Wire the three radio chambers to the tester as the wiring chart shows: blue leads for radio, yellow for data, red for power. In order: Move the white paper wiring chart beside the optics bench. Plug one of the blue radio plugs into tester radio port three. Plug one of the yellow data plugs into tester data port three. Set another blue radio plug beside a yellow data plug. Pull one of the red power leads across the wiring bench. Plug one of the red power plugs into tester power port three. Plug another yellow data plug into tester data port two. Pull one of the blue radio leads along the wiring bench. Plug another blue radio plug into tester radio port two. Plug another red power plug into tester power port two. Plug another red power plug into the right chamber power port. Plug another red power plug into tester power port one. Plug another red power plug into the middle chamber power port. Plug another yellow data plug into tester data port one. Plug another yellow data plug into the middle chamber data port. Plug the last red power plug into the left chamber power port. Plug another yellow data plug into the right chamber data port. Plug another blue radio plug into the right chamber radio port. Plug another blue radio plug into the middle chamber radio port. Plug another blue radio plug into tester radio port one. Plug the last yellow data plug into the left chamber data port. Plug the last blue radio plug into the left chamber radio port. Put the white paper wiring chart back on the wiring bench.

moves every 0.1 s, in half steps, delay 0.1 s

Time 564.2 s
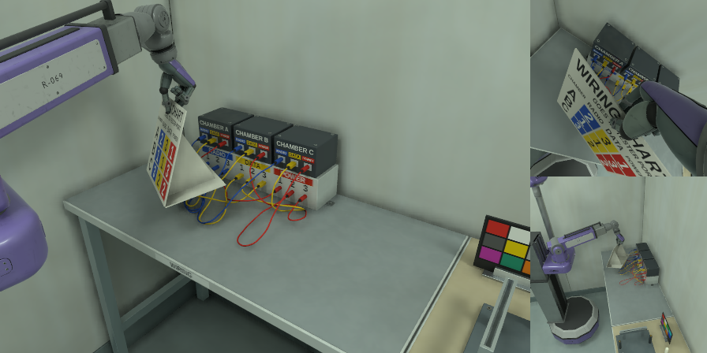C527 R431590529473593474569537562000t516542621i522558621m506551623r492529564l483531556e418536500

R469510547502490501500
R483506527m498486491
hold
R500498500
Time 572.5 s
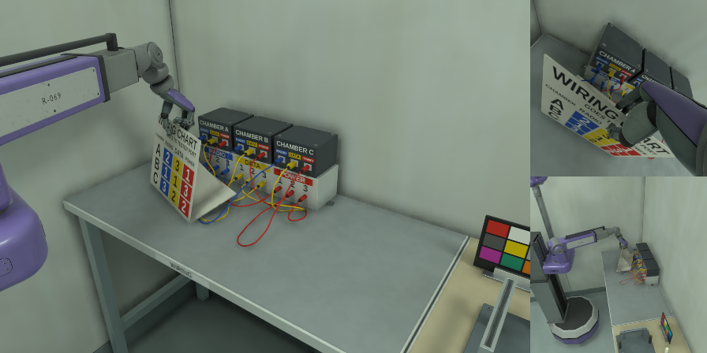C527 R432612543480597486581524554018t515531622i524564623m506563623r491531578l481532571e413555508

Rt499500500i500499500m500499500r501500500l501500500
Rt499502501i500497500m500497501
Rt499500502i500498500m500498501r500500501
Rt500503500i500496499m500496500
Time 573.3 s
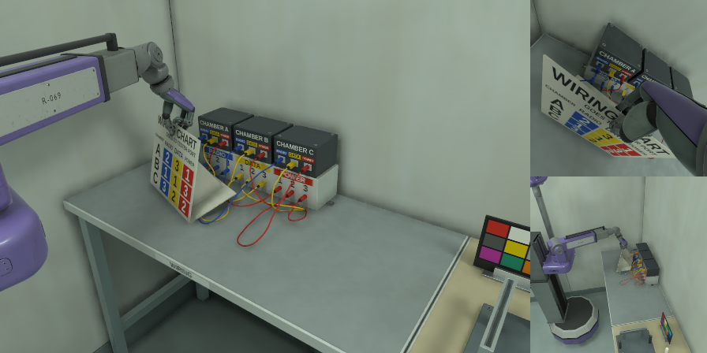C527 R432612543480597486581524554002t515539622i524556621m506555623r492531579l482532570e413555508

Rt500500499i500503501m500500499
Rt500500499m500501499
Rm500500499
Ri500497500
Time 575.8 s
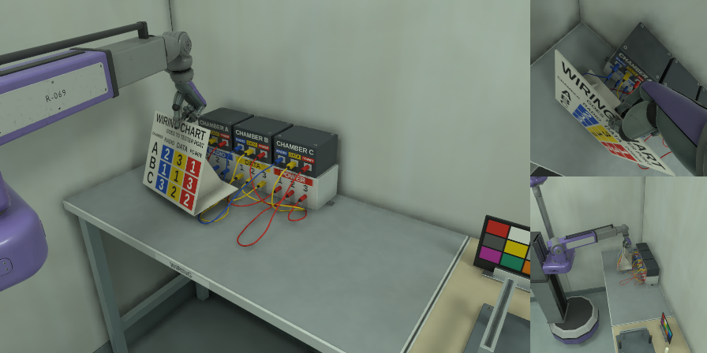C527 R435608547468587461555550567000t518540622i523553621m505550621r492528565l483531557e429551522

hold
R500498493500496500500
R497498482500488500500
R493502477500482500500
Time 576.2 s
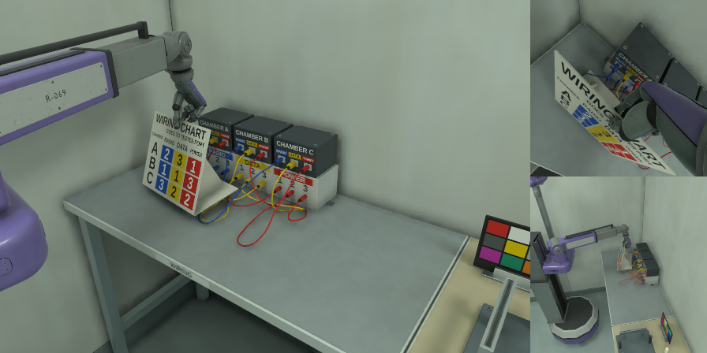C527 R435609547469587461554550568000t518540622i525553621m505550622r492529564l483531556e429551521

R488510481500480500500t498532481i495487495r500500498
R487518490500482500500
R492522498
R501520503t498532481i497485494m500490494
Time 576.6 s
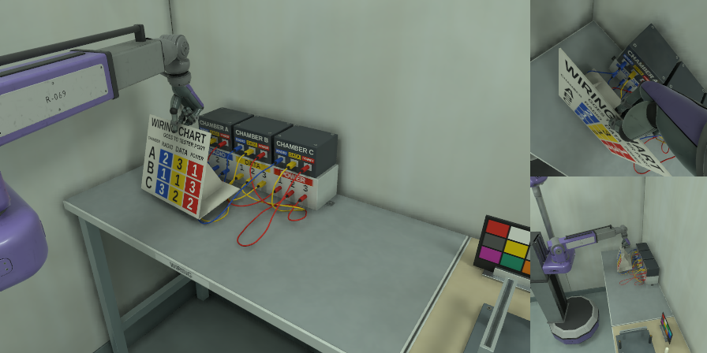C527 R433611544474587457545550574000t517540622i522553621m505550621r492529564l483531556e427554519

R506518509499498502500
R512514515
R516516517t500531482i502483493m503489494
R518516516
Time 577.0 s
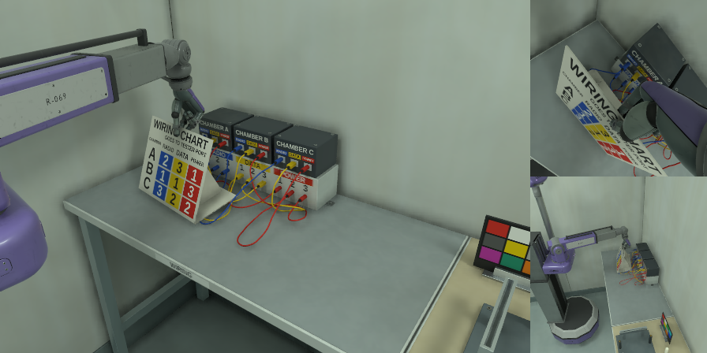C527 R434614546474586457544550574000t514540621i517553620m502550621r492529564l483531556e429556522

R517516515
R513514513t497532481i498487494m500492495
R511512509i497489495m500493496
R510512504501500498500
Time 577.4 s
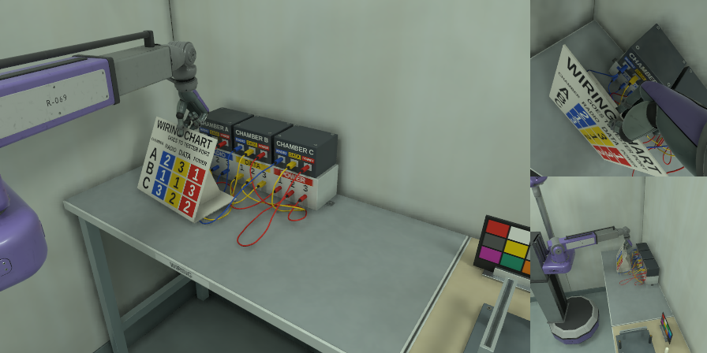C527 R436615549474586457544551574000t516539622i524552620m503548621r492529564l483531556e431557526

Rt496533481m502492495
Rt504532481i498486494m500488492
hold
hold
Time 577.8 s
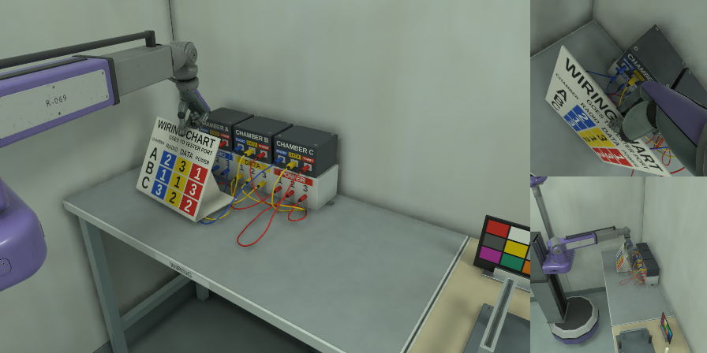C527 R437615550474586457544550574000t518539622i525552620m506549620r492529564l483531556e432557526

Rm499490494
hold
Rt500526487i494490496m500493496r500500499
Rt500509497i498497499m500498499
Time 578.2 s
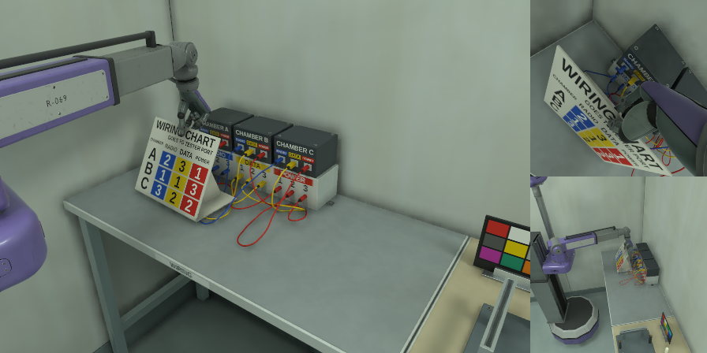C527 R437616550474586457544550574000t519538622i526551620m505548620r492529564l483531556e432557526

Rt500499500i501500500m500501500r499500500
Ri502501500r499500500
Ri501502500m500502500r500500499
Rt500502499i500502500m500502500r500500499
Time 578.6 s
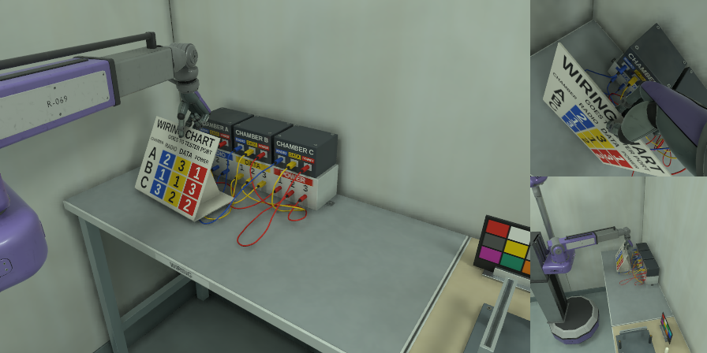C527 R437617550474586457544550574001t519534622i526551620m506549620r492529564l483531556e431558526

R502500497t499500499i500504501m500504500r500500501l500500501
Rt498496499i500507502m500508502r500500503l500499504
Rt496493499i499512502m500513502r500501506l500499507
Rt495490499i499513501m501514502l500500505
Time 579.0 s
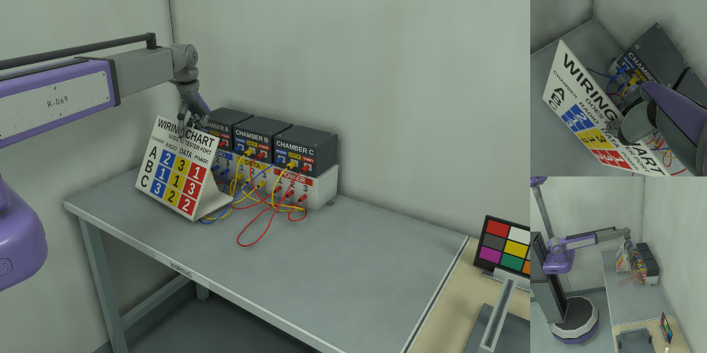C527 R437617550475587457544550574011t519530622i526557622m506555621r492529567l482531559e431558526

Rt495488499i498512500m501514501r499503506l500501508
Rt497489499i498508500m500510501r499502505
Rt498492500r500501503l500501504
Rr500500502l500501502
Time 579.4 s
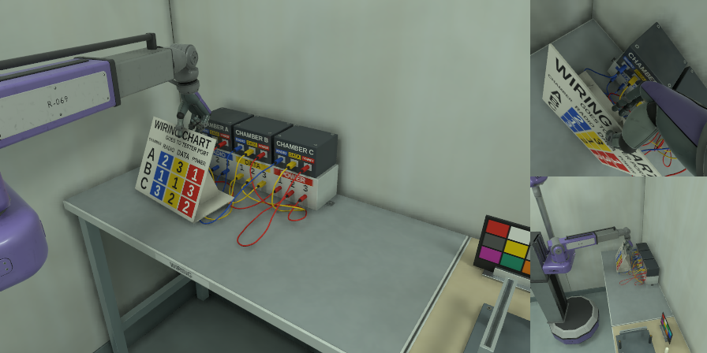C527 R438617550475587457544550574040t514516621i524571623m506571623r491531575l482531567e432559526

Rt501502501i500501500r500500502l500501502
Rt502505501l500501503
Rt502506500r500500502
Rt501505500
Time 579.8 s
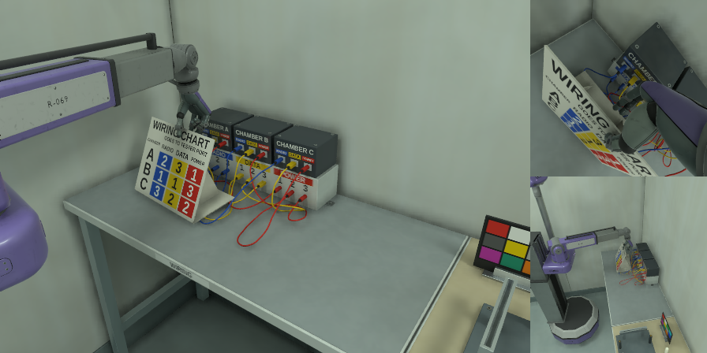C527 R438617550475587457544550574041t514516622i524572623m506572623r491531577l482532569e431558526

Rt501504500
hold
Rt500503500
hold
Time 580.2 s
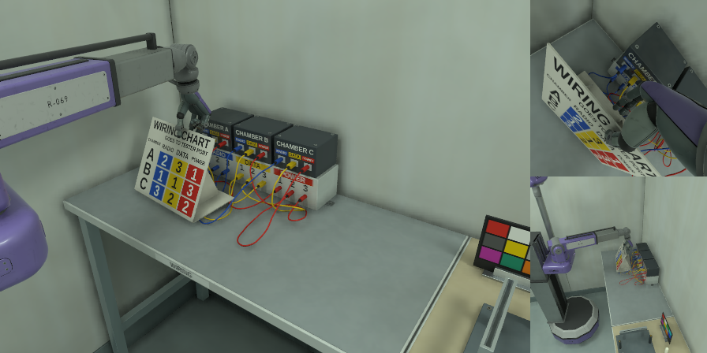C527 R438617550475587457544550574037t516520622i524573623m506572623r491531578l482532570e431558526

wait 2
R501496498
R503488502
R506476509t499501499
R513458517
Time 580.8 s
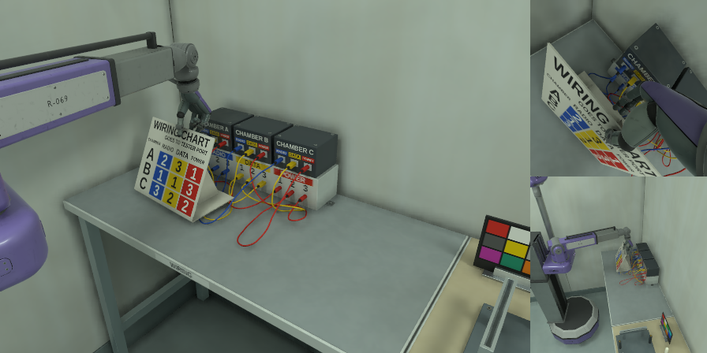C527 R438615551475587457544550574037t515521622i524573623m506572623r491531578l482532570e432557526

R516440527t499498500i500502500m500502500
R519424530t499493500i500506500m500506500
R518416528t500496500i500502500m500502500
R507408511t500495500i500504500m500504500
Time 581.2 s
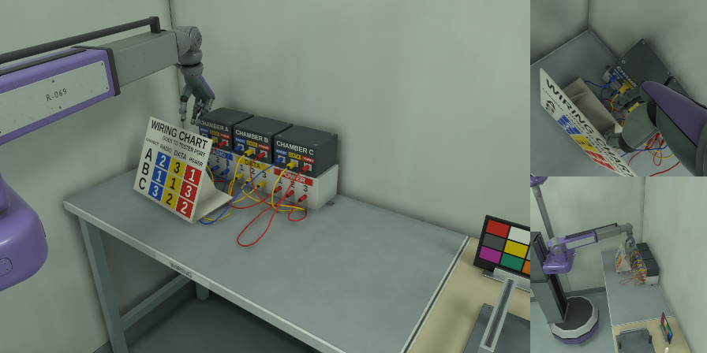C527 R441602556475587457545550574045t515516622i524577623m506577623r491531578l482532570e435546532

R494404494t500494500i500506500m500506500
R475414468t500491500i500509500m500509500
R467428451t500492500i500508500m500509500
R467452451t500496500i500505500
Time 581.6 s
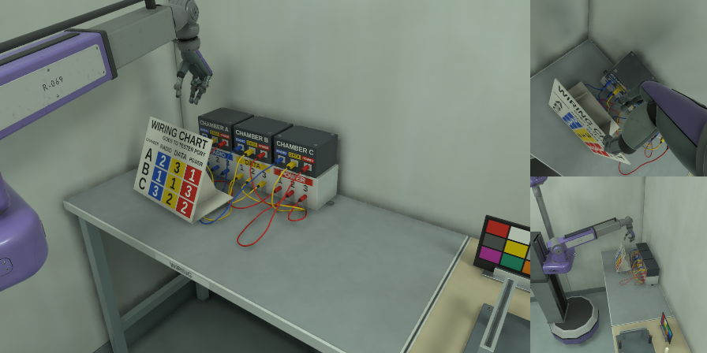C527 R438586553475587457545550574062t515508622i524585623m506585623r491531578l482532570e432532528

R477472465
R487488480t500501500
hold
hold
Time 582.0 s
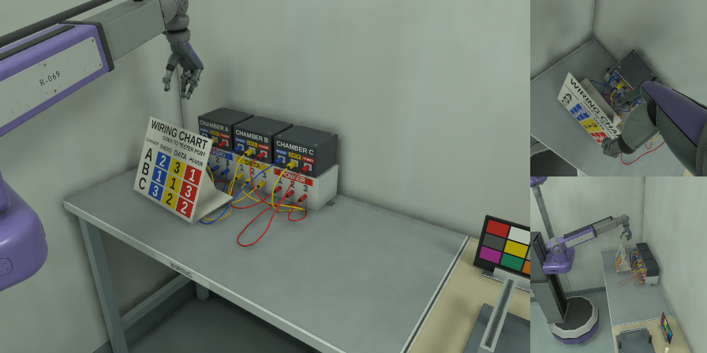C527 R435583548475587457545550574065t515507622i524587623m506588623r491531578l482532570e429529524

hold
R491506485506510499500t500503500m500497500
R478516470512522496500t500504500i500498500m500495500
R463536454521536492500m500495500
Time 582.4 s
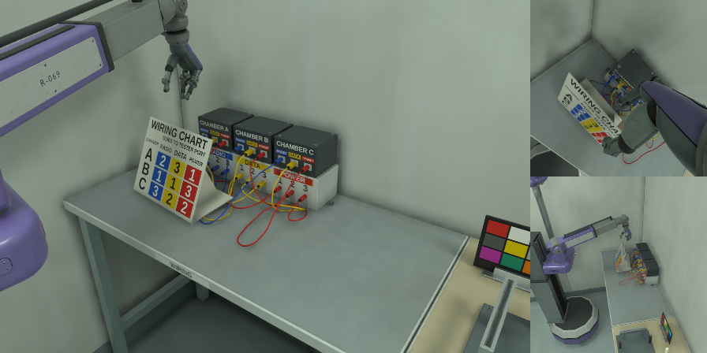C527 R433584546473588462550547573061t515510622i524587623m506585623r491531578l482532570e426531520

R453556447526546488500t500503500i500497500m500495500
R447574449528550485500i500497500m500495500
R447580456528550482500t500502500i500497500m500495500
R451588461526548481500t500502500i500497500m500495500
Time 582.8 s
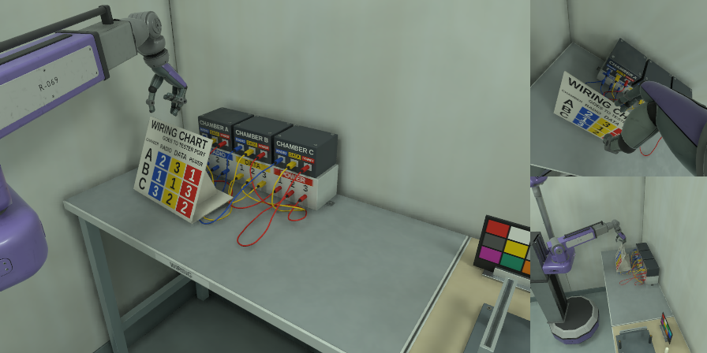C527 R423598538474596486575529560053t515513622i524583623m506579623r491531578l482532570e411544502

R452592463524546480500t500503500m500495500
R454596467524544477500t500503500i500497500m500495500
R455596470522542476500t500503500m500495500
R455600470522542476500t500503500i500498500m500495500
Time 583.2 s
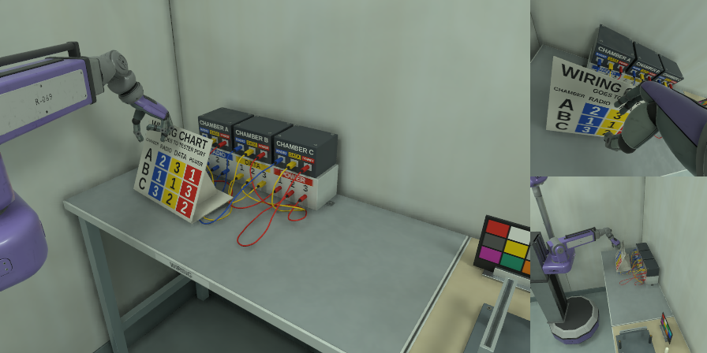C527 R414619532490599510594506535044t515517622i524579623m506572623r491531578l482532570e393562491

R458600469522538476500t500503500i500497500m500495500
R462602467523536474500t500503500m500495500
R466602467522534471500t500503500i500496500m500495500
R474606470522532469500t500504500i500494500m500495500
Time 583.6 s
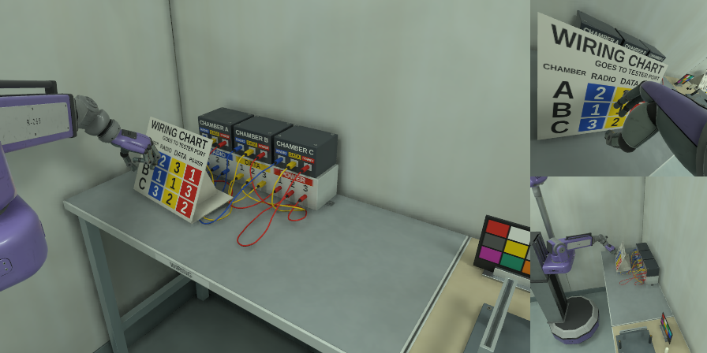C527 R408636528509597523598488514036t515520622i524576623m506566623r491531578l482532570e377584485

R482604475522528469500t500505500i500493500m500495500
R493592484520522472500t500505500i500493500m500495500
R504570493515516476500t500505500i500493500m500495500
R516546505508510486500t500505500i500493500m500495500
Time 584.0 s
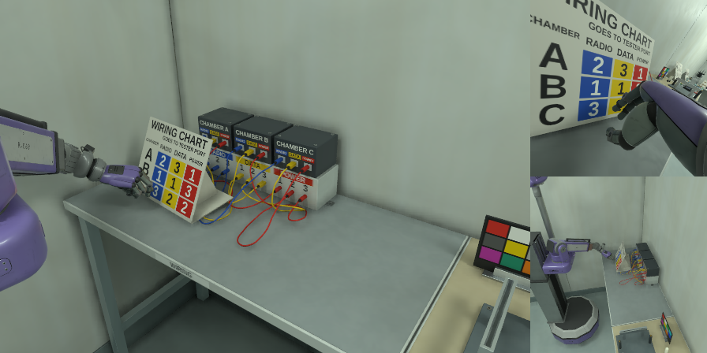C527 R407654525532589532595468496023t515525622i524567623m506560623r491531578l482532570e367607485

R528530512t500505500i500492499
R531516514500502500500t500505500i500493499
R529510513t500505500i500495499
R524504510t500505500i500496499
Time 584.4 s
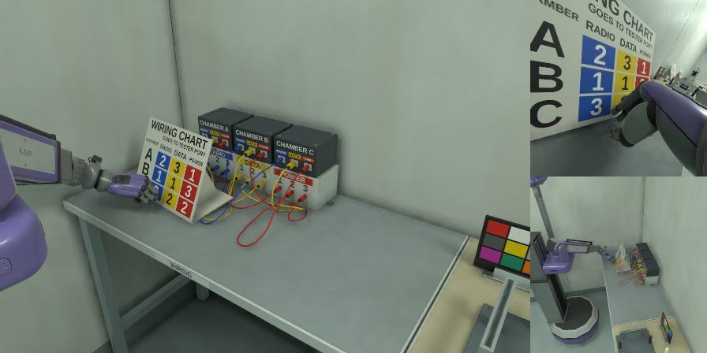C527 R412659528534588532594466494011t515531622i524559622m506556623r491531578l482532570e370612488

R523500509t500505500
R518498509t500505500
R518498509t500503499m500499499
R516500508t500507497i500499500m500496498r500499497l501499499
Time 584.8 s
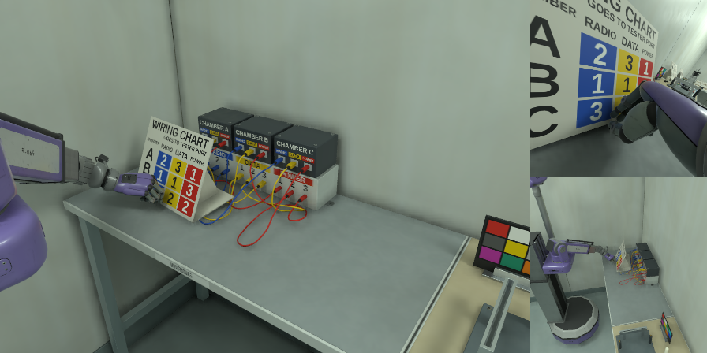C527 R415659529534588532594466494002t515537622i523553620m506556623r491531578l482532570e373612490

R516500505t500502500i501504501m501500500r500500499l501500501
R510500504i501507502m500502501
R504500500i501508502m500502501r500500501
R491498495i501508502
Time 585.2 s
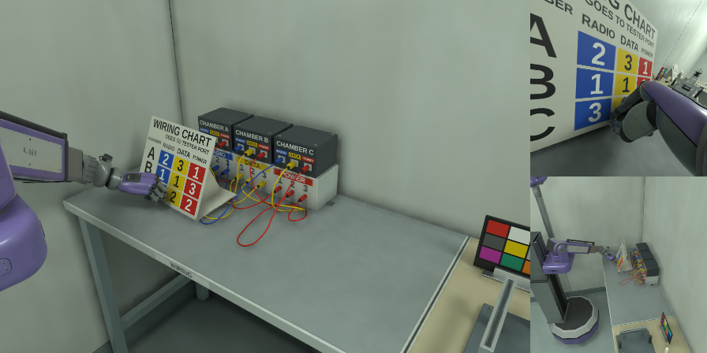C527 R417659530534588532594466494000t515539622i523552620m506556623r491531578l482532570e375612491

R481494488i502508502l500500501
R469486481i501507501
R466480479i500501500r500500499
R476484485i500497499
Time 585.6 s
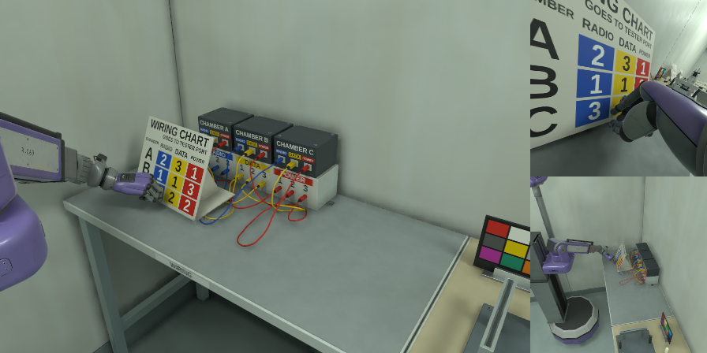C527 R412657528535588532594465494004t515539622i524560622m506556623r492531579l482532571e370610488

R490492494i500496499
hold
hold
hold
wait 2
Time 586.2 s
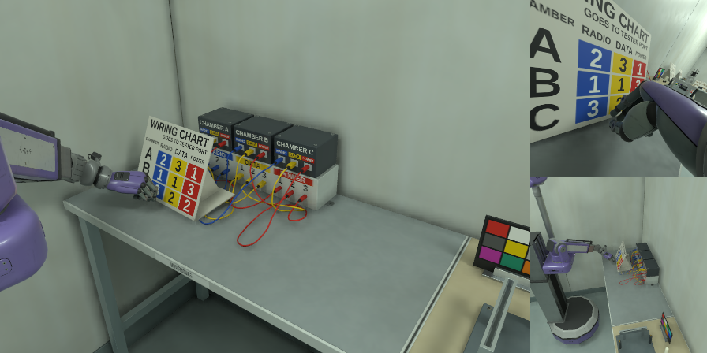C527 R411656527534588532594466494002t515539622i524557621m506556623r492531578l482532571e369609487

R500500500
hold
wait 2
R497476493
R495450490
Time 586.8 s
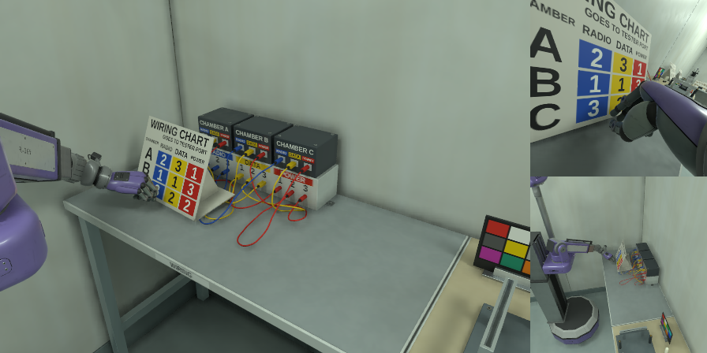C527 R410654527534588532594466494002t515539622i524557621m506556623r492531578l482532571e369609487

R498418496497500501500
R505398508497502501500t500496500i500504501m500504500
R512386519497502501500t500493500i500507501m500507500
R518384528496502500500t500490500i500510501m500510500
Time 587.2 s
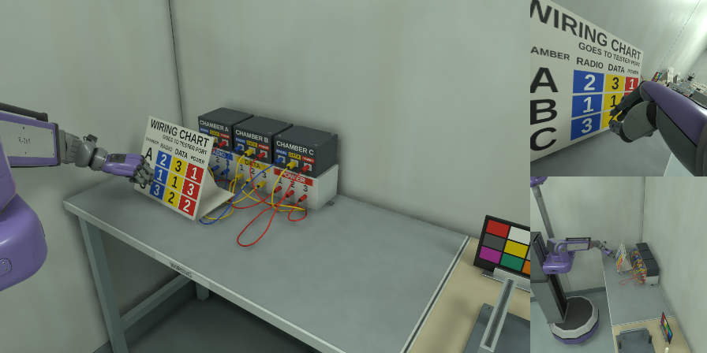C527 R411637528534589530594466494009t515536622i524560622m506560623r492531578l482532571e369593488

R521384534t500489500i500510501m500511500
R525384539497502498500t500489500i500511500m500511500
R528386546498502499500t500489500i500511500m500511500
R531388549497502498500t500489500i500511500m500511500
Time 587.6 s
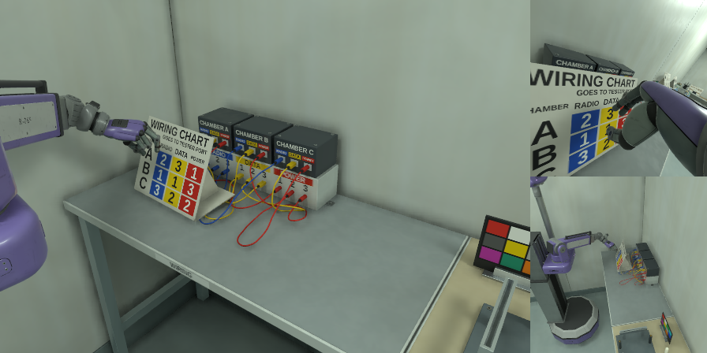C527 R416613536534590527594466494040t515521622i524576623m506576623r492531578l482532571e373575495

R534396552t500488500i500511500m500511500
R535404554497500498500t500489500i500510500m500510500
R534420552497502501500
R530434547497502501500
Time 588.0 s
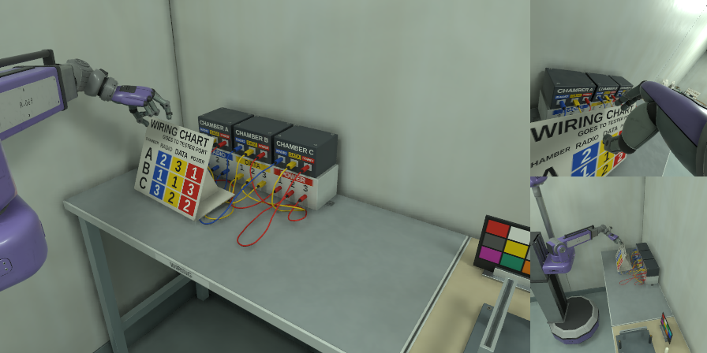C527 R421597545534591524594466494063t515509622i524587623m506586623r492531578l482532571e378560506

R522456533497502498500
R513474520497500498500
R508488510498500499500
R505492503
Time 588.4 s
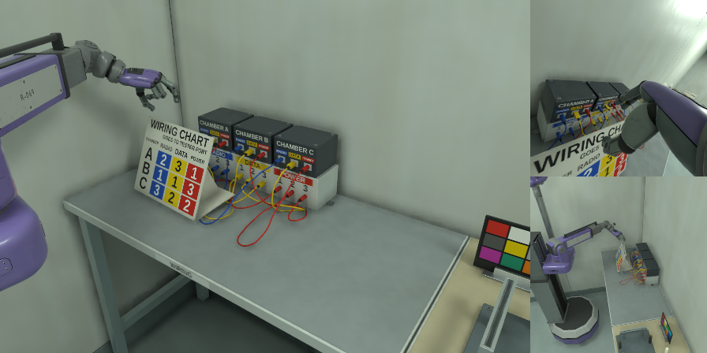C527 R424591550535591522594466494064t515508622i524588623m506587623r492531578l482532571e380555512

hold
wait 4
Rt500499500i499501500
Rt500495500i498505499m499490498
Rt500489501i495510498m498471490
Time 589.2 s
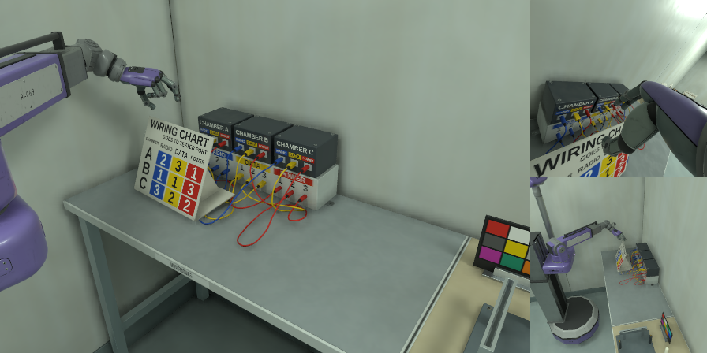C527 R425590550535591522594466494066t515505622i523591622m506581622r492531578l482532571e380555512

Rt500485500i494513496m499458476
Rt500487500i494511497m501463469
hold
Rm501492488
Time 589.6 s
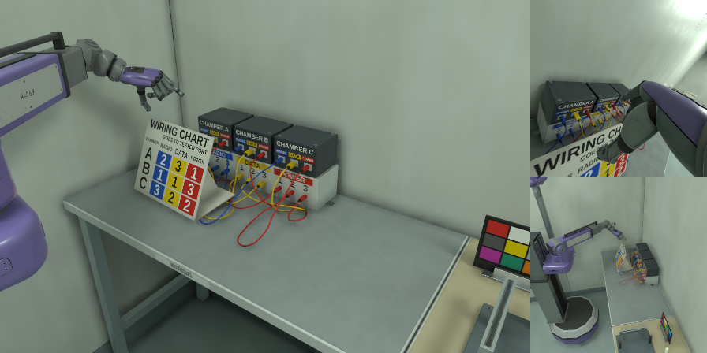C527 R425590550535591522594466494065t515491622i516603619m506539592r492531578l482532571e380555512

Rm501497495
hold
R513500498501504503500t500504500i500497501
R537504497504508509500t500507500i499494502m500500499
R569514495504514517500t500510499i499491502
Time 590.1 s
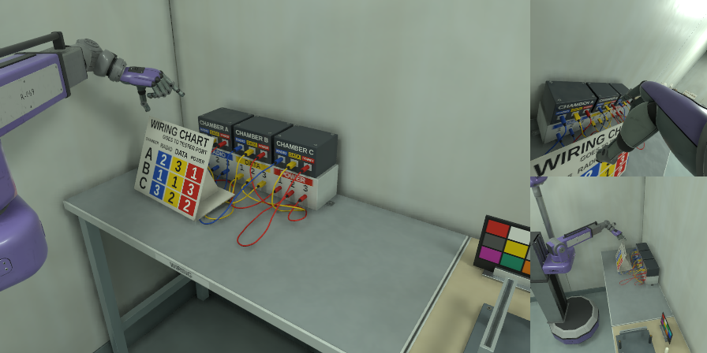C527 R426591550534591522594467492062t515492623i516602619m507536587r492531578l482532571e383554513

R595530491507518523500t500510499i500490502
R609544487509520524500t500508498i500491499
R614554483509522524500t500509491i500491493
R609560483510522522500t500511486i500491488
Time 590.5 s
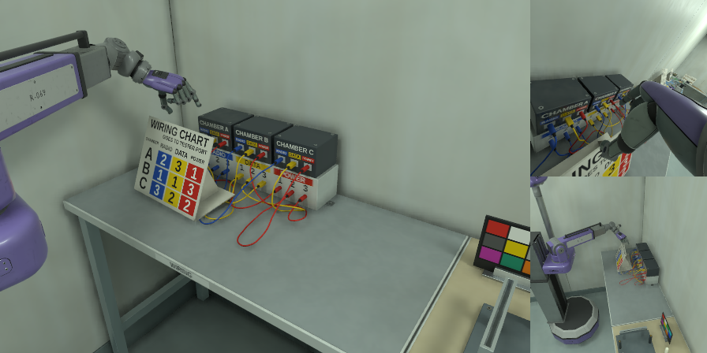C527 R443598549523595523596481480043t515504621i515589620m506536587r492531578l482532571e402556515

R608566485510522522500t501510488i501491486
R603570486512520522500t501509492i502491491
R600572486512522522500t501509495i501490496
R592574488513522520500t501510497i501490499
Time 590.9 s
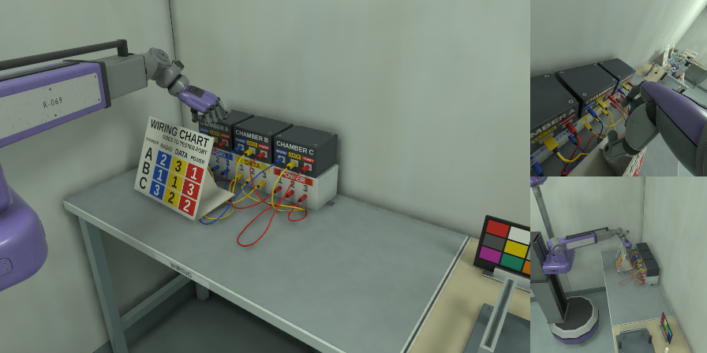C527 R463611546512595527594498466024t516518607i517577606m506536587r492531578l482532571e424564515

R578570492512520519500t501506498i501494499
R555560494511516516500t501504499i501495499
R534544498509514512500
R520530498507510507500t500502500
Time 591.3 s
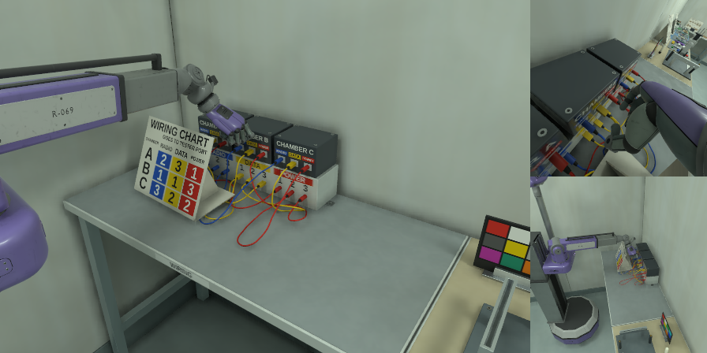C527 R477624545504594534588512454011t517526604i518568605m506536587r492531578l482532571e438572516

R510516499t500499500
R504506498502502501500t500501499i501496499m500499498r500500497l501500498
R501502498t500501500i499500500m499500500r500500499l500501500
Rt500502500i500499500m499500500
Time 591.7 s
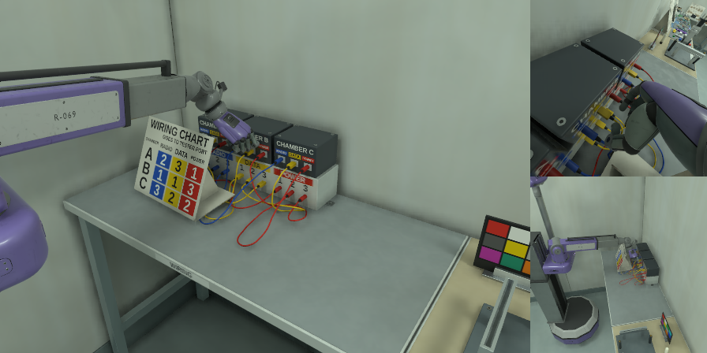C527 R479628546503593536586516452009t518527604i518565604m506536586r492531577l482532569e440574516

Ri499502501m500501501r500500501
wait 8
R500496496
hold
hold
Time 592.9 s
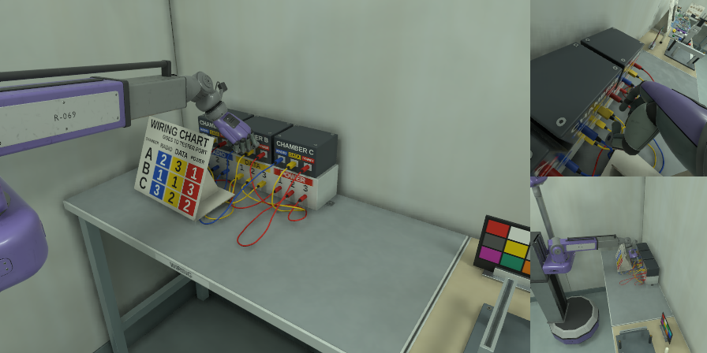C527 R479628546503593536586515451008t518529604i518567605m506537587r492531578l481533570e440574516

R499498497
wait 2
R499480494
R498460492
R497432486
R495414481t500498500i500501500
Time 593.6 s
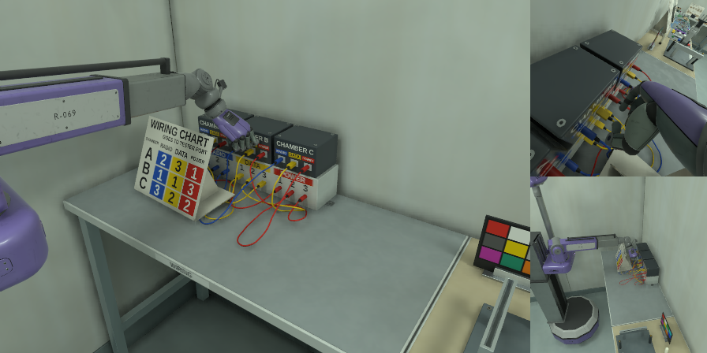C527 R478623545503593536586515452008t518529604i518567605m506537587r492531578l481533570e439568515

R495398474t499495501i499505500
R496394465t499492502i499508500
R496394457t499491503i499510500
R496402453t498489504i498510504
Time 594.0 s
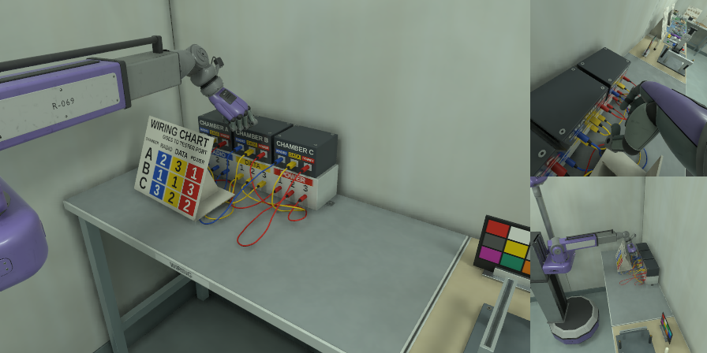C527 R477604540503593536586515452018t517522605i517574606m506537587r492531578l481533570e438552509

R497422456t498489508i498511509
R497444463t499491509i499508510
R499466476
R499482486i500502503
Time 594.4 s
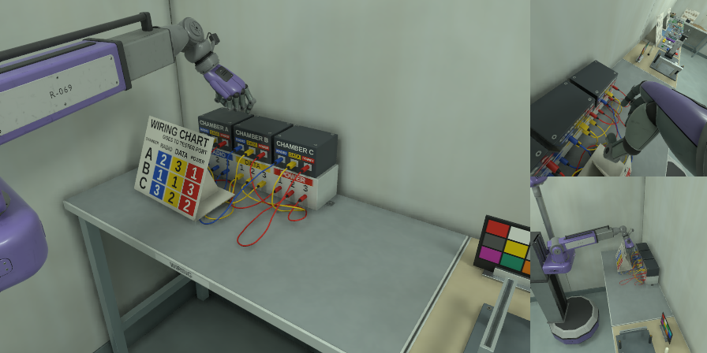C527 R477590532503593536586516452038t515509615i515587616m506537587r492531578l481533570e437542503

R500492493t500499501
hold
hold
hold
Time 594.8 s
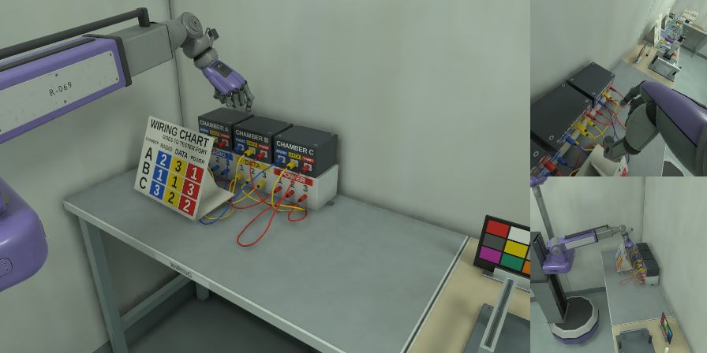C527 R476589531503593536586515451039t515508616i515588617m506537587r492531578l481533570e437541502

hold
hold
hold
hold
